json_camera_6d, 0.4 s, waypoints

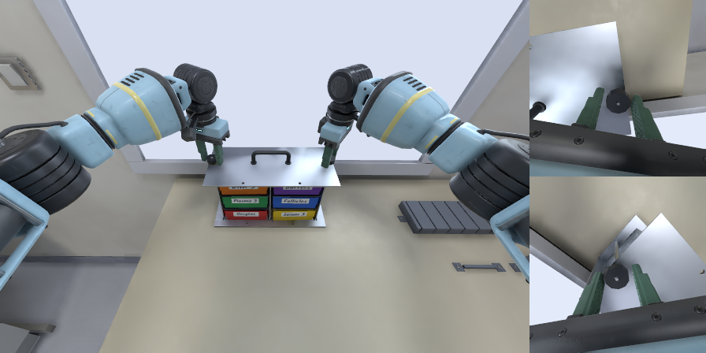R 183 -51 602, 0 73 69, -58 56 -59, 40. L -150 -52 602, 0 72 70, -93 -26 27, 40. Base. Head 0 44. Camera 595, 0 -72 -70
{"right": {"position": [0.183, -0.051, 0.602], "rotation": [0.817, 0.399, -0.417, -0.577, 0.560, -0.594], "gripper": 0.040}, "left": {"position": [-0.150, -0.052, 0.602], "rotation": [-0.375, 0.645, -0.666, -0.927, -0.261, 0.268], "gripper": 0.040}, "base": [0.000, 0.000, 0.000], "head": [-0.001, 0.768]}

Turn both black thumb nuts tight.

{"right": {"position": [0.186, -0.052, 0.602], "rotation": [0.878, 0.325, -0.351, -0.478, 0.606, -0.635], "gripper": 0.046}, "left": {"position": [-0.150, -0.052, 0.601], "rotation": [-0.263, 0.664, -0.700, -0.965, -0.185, 0.187], "gripper": 0.040}, "base": [0.000, 0.000, 0.000], "head": [-0.003, 0.768]}
